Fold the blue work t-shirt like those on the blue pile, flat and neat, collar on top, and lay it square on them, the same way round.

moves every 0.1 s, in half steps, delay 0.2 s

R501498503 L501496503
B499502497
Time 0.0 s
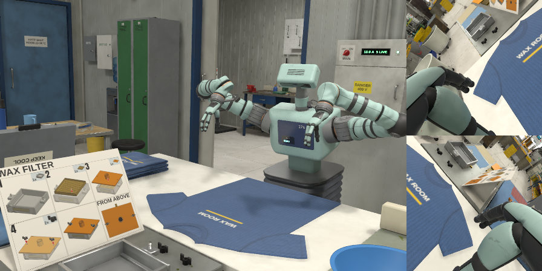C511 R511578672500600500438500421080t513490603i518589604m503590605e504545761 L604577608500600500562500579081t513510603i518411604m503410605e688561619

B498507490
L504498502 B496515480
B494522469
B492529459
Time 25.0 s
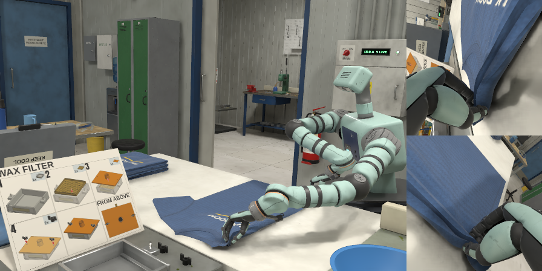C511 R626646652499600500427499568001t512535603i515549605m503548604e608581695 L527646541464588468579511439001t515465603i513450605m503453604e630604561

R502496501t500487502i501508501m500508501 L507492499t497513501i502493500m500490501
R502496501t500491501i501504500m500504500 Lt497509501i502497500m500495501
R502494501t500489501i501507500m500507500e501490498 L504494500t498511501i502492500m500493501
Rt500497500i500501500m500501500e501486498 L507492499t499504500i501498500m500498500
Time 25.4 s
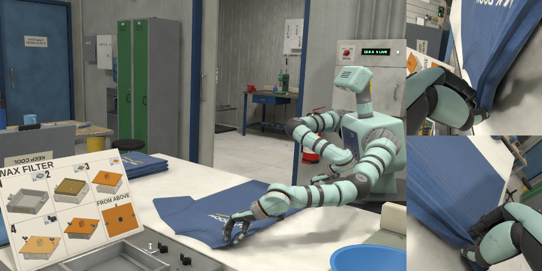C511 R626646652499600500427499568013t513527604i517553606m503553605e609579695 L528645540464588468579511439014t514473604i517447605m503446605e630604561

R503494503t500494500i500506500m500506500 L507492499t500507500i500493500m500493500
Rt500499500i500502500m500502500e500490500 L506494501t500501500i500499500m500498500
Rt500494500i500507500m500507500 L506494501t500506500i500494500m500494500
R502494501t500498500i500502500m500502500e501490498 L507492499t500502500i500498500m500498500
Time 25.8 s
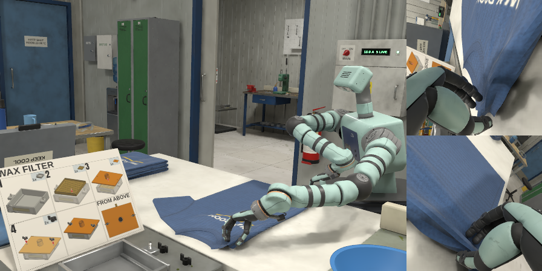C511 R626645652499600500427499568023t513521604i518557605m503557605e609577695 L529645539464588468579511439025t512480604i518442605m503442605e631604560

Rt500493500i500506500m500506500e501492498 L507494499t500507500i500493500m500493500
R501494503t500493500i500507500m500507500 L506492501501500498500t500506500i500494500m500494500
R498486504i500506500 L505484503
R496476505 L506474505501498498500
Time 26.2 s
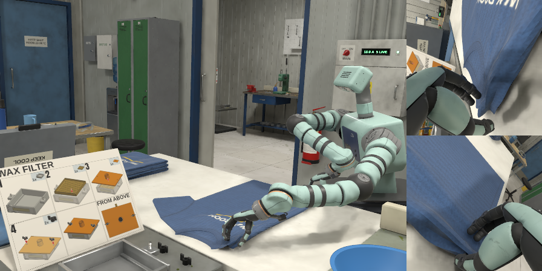C511 R626645652499600500427499568033t513517604i518562605m503562605e609575694 L530644538464588468579511439035t512484605i518437605m503437605e632604559

R495464506498500499500 L507464508502496496500
R491454509e496456514 L507454510502496496500
R484446515e495442520 L509444515504496495500
R481440518501498498500e497434525 L511438520505494494500
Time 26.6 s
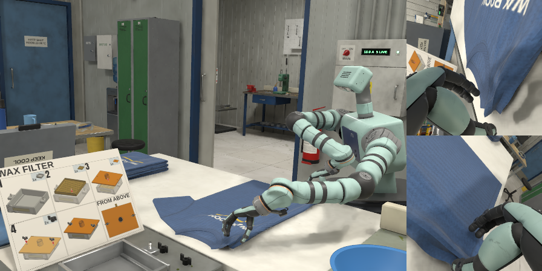C511 R625640653500600500427500568044t513511604i518568605m503568605e608571696 L530640539466589469580509440044t512489604i518433605m503432605e633601558

R477438520501492498500e497438531 L513436524507492494500
R474438523500488500500 L514436526509490495500
R472440527500486500500 L516438527508490493500
R471440530500484500500t500499500i500501500m500501500 L517438530508490493500t501502500i500499500m500499500
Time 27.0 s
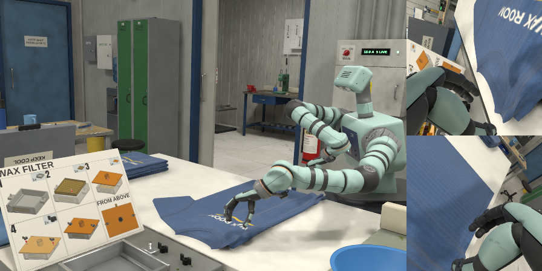C511 R620628656500600500425501566045t513511604i518568605m503568605e608557701 L532628542471591471583508445044t512489604i518432605m503432605e634595555

R468440531502484501500 L517440534510490493500
R467442533502484501500t500498500i500502500m500501500 L518440537509490495500t500502500i500498500m500498500
R466444535500486500500 L521442540509490495500
R464446536500486500500t500498500i500502500m500502500 L522444543508490493500t500502500i500498500m500498500
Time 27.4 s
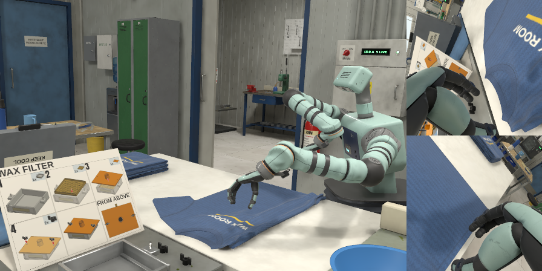C511 R613615662500600500418501557046t513510604i518569605m503569605e607546713 L536615549478594474587507452046t513490605i518432605m503431605e636588552

R460448539500486500500 L523444546508490493500e501466498
R458448543499486502500t500498500i500502500m500502500 L524446548510490493500t500502500i500498500m500498500
R457450546501484503500 L525448551510490493500
R454452547502484501500t500498500i500502500m501502500e509490572 L528450555510490493500t500502500i500498500m500498500
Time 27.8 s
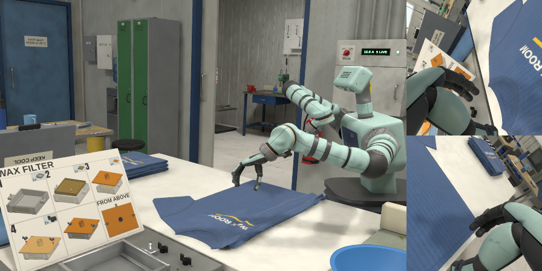C511 R604603670501600499412501547049t513508605i518571605m503571605e608537728 L540603558485596479591506460050t513492605i518430605m503429605e638581551

R453454549500486500500e510496575 L529452557508488493500
R451458550500486500500t500498500i500502500m500502500 L528456559508490493500t500502500i500498500m501498500
R450462552500486500500 L530458560509490495500
R452464551499486502500t500498500i500502500m500502500 L530462560509490495500t500502500i500498500m500498500
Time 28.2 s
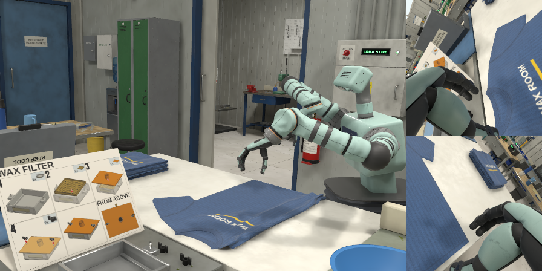C511 R594593680501600500407501536053t513507605i518573605m504572605e611533745 L546593570491598484595503468053t513494605i518428605m503428605e638574551

R459470545501488503500t500498500 L526466554507492494500
R465476539502490501500t500498500i500502500m500502500 L523474546507494494500t500502500i500498500m500498500
R473482530500494500500t500498500 L517482534506496496500
R481488522499496502500 L513486524503496497500
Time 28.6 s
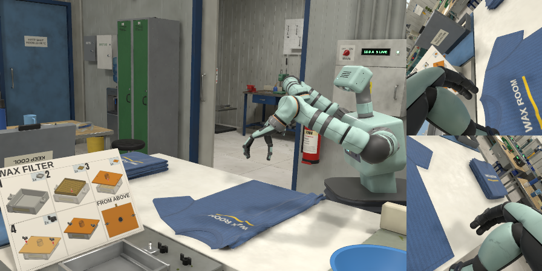C511 R583586691500600500403500526057t512505605i518574606m504574605e615533759 L552586582496599489597501475057t513495605i518426605m503426605e638570552

L509490513
R500496504
R504498502500500500500
hold
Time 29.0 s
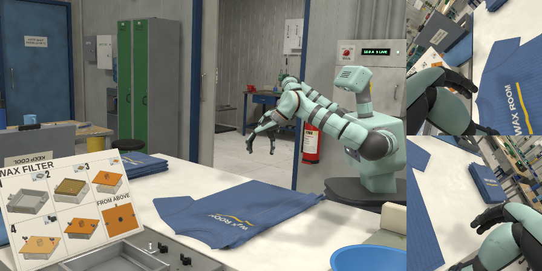C511 R578583695500600500402500522060t512503605i518576606m503576605e616534764 L554583588498600491598500478059t513496605i518425605m504424605e637568552

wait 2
L501498503
hold
L501498503
L501496503
